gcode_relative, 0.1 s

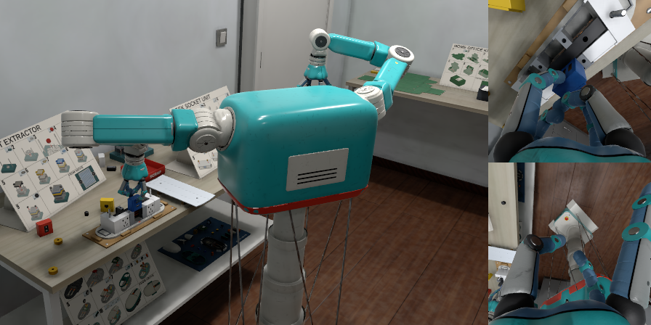R 353 -273 359, 0 0 -100, -100 0 0, 19, tips 0 -16 123, 93 0 111, 0 16 123, -96 0 108. L 286 419 104, 4 3 -100, 51 -86 -1, 0, tips 0 -18 99, 17 0 124, 0 -19 87, -17 0 124. Base. Camera -1192 727 912, 82 -39 -41, -41 -91 4

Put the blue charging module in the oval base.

T1 G91 G1 X0.0 Y0.0 Z0.0 A0.0 B0.0 C0.0 S18.9
T2 G91 G1 X-0.7 Y-0.5 Z0.4 A-0.3 B-0.2 C0.0 S0.0
